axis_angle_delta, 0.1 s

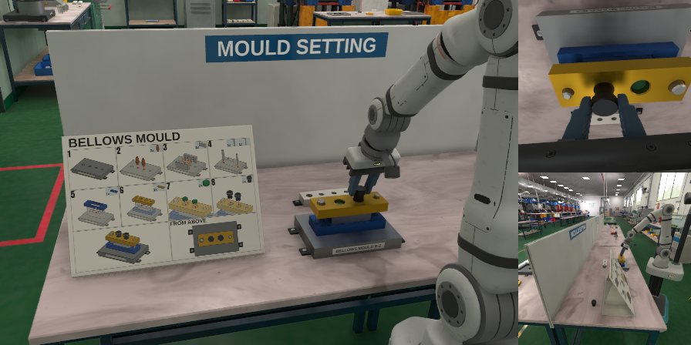R 250 -389 130, 17 -31 -94, 88 48 0, 31. Base. Camera 279 595 622, 19 -88 -43, -97 -22 2

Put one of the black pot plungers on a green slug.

position: 0.0 0.0 -0.5; rotation: 0.66 0.67 -0.35 0.1; gripper: 2.1
base: 0.0 0.0 0.0
